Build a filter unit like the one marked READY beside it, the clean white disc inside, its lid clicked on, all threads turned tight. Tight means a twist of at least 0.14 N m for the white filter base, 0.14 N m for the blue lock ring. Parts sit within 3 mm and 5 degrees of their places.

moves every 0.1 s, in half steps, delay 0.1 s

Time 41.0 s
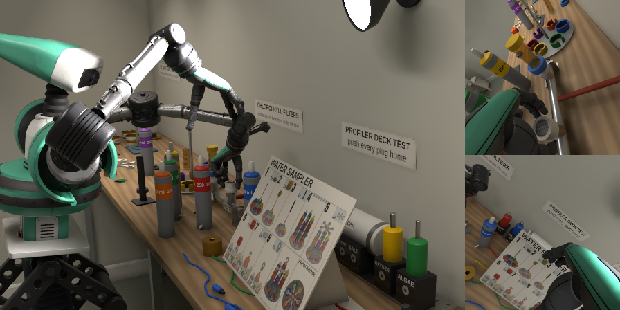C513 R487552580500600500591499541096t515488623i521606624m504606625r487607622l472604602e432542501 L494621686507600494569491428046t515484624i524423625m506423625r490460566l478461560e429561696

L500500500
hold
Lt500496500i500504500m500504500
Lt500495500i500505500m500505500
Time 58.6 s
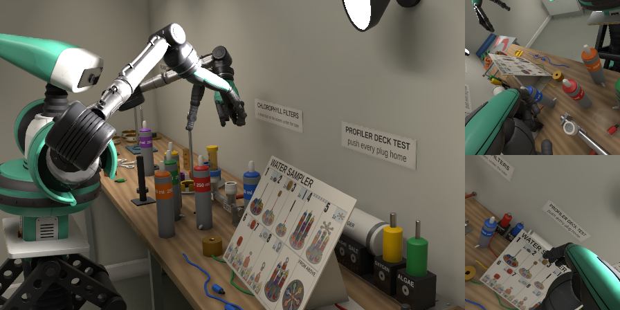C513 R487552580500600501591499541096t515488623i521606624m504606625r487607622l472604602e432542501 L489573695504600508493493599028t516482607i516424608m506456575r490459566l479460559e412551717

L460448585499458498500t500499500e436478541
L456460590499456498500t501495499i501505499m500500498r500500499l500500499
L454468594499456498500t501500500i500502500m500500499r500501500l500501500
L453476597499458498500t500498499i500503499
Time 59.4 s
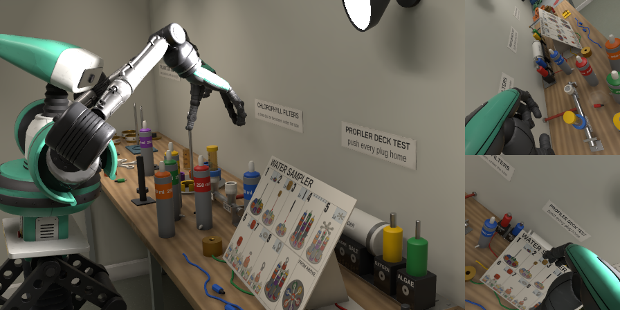C513 R487552580500600501591499541096t515488623i521606624m504606625r487607622l472604602e432542501 L470559734503600508434496575017t517476606i517432606m506456573r490460565l479461559e385547732

L453498597502456496500i500498501
L454500598503458498500
L453502600502458499500
L452506598500456497500e456504507
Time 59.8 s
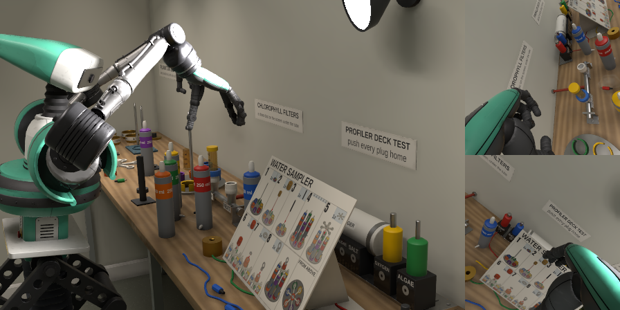C513 R487552580500600501591499541096t515488623i521606624m504606625r487607622l472604602e432542501 L460559755502600510414497550021t516478607i517428608m506456574r490460566l479461560e374549735

L453510597503456498500
L453512597503458498500
L455516596503458498500
L455520596503456498500
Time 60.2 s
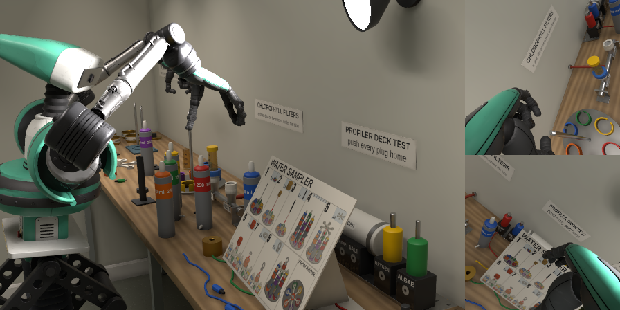C513 R487552580500600500591499541096t515488623i521606624m504606625r487607622l472604602e432542501 L449561776501599511402499520021t516478607i517428608m506456574r490460566l479461560e366551737

L455526596504456499500
L457532594504458499500
L459540590504458499500
L461548587504456499500e488508504
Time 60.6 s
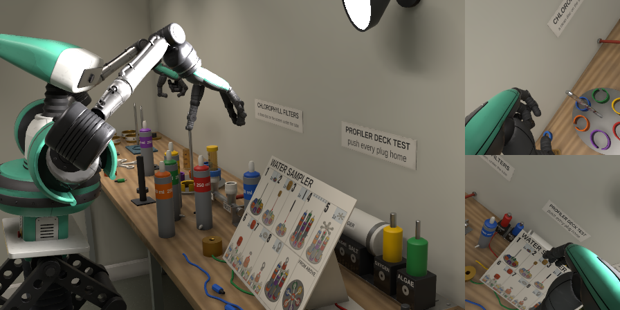C513 R487552580500600500591499541096t515488623i521606624m504606625r487607622l472604602e432542501 L439567797498599513401500488021t516478607i517428608m506456574r490460566l479461560e363554737

L462558581504456499500
L464568574504456499500
L472582564504456499500
L478590552504456502500
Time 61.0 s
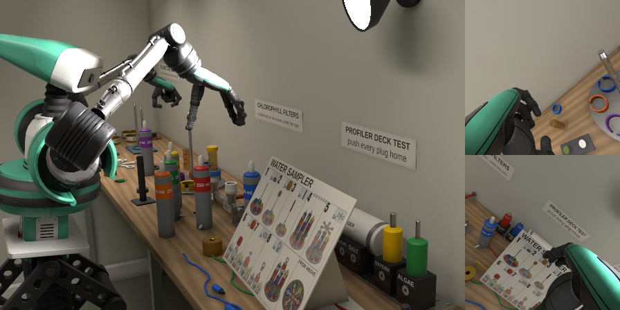C513 R487552580500600500591499541096t515488623i521606624m504606625r487607622l472604602e432542501 L431580814494599514410501457021t516478607i517428608m506456574r490460566l479461560e360557738

L483598539504458502500
L489602530506458501500
L492606520506456501500
L495608513503456500500
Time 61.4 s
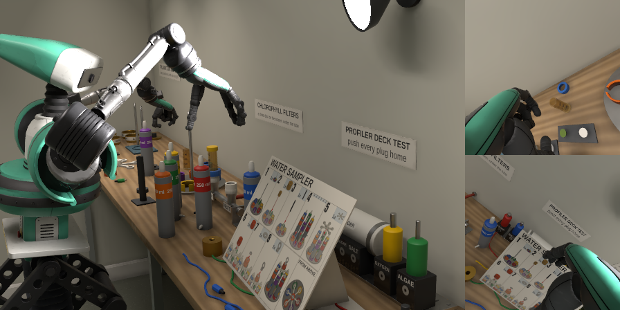C513 R487552580500600500591499541096t515488623i521606624m504606625r487607622l472604602e432542501 L428601822489598514428502431021t516478607i517428608m506456574r490460566l479461560e357563738

L497608510503456500500e514514502
L502608506504456502500e526512499
L502602503504458502500e536516499
L501594502503462500500
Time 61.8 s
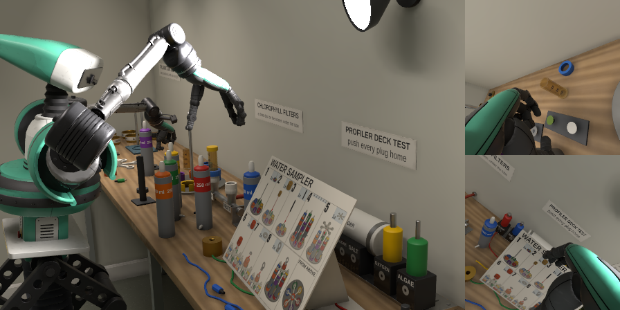C513 R487552580500600500591499541096t515488623i521606624m504606625r487607622l472604602e432542501 L427625824484598511454503411021t516478607i517428608m506456574r490460566l479461560e360566739

L500570500503470500500
L500546500501480502500
L500522500
hold
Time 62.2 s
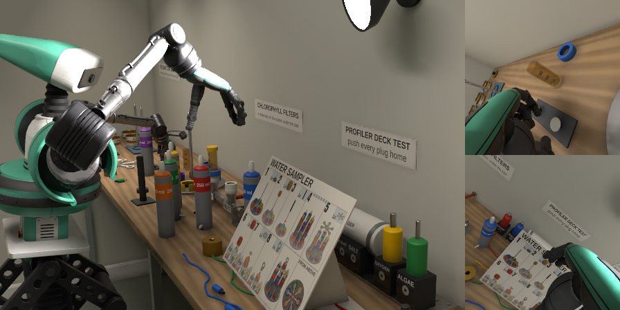C513 R487552580500600500591499541096t515488623i521606624m504606625r487607622l472604602e432542501 L427639824481598509472503404021t516478607i517428608m506456574r490460566l479461560e368570739

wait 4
L500498500
hold
hold
hold
L502506503
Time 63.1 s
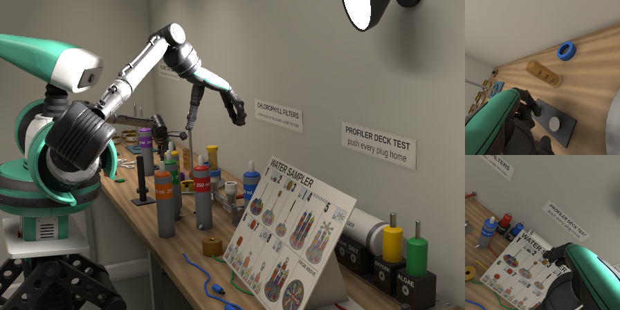C513 R487552580500600500591499541096t515488623i521606624m504606625r487607622l472604602e432542501 L427639824481598509471503404021t516478607i517428608m506456574r490460566l479461560e369571739

L506514505
L508524504502498499500
L508528504
L503524505
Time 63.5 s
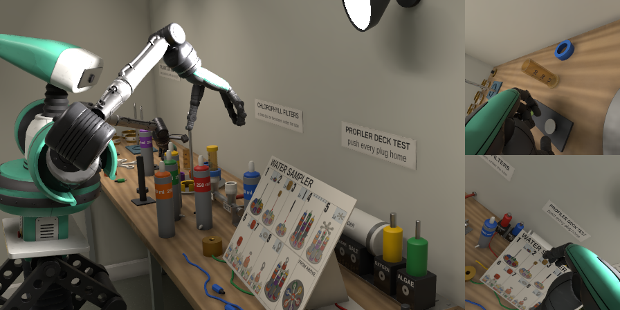C513 R487552580500600500591499541096t515488623i521606624m504606625r487607622l472604602e432542501 L428643825482598509472504404021t516478607i517428608m506456574r490460566l479461560e371572738

L501516502
hold
hold
hold
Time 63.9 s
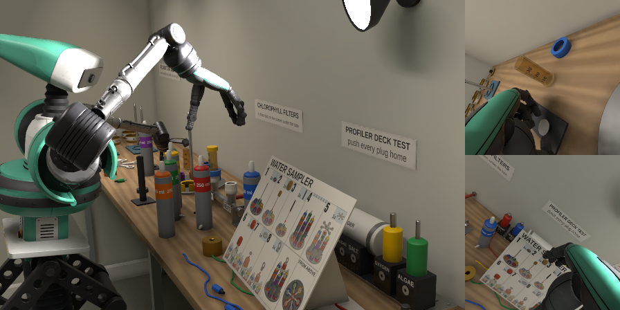C513 R487552580500600500591499541096t515488623i521606624m504606625r487607622l472604602e432542501 L429646825482598509472504404021t516478607i517428608m506456574r490460566l479461560e374574738

L498502501t501494500i500506500
L498506501t501491500i501508500
Lt500498499i500502499m500500499r500500499l500500499
Lt500502500i500502500m500501500r499500500l501500500
Lt500501500i500504500
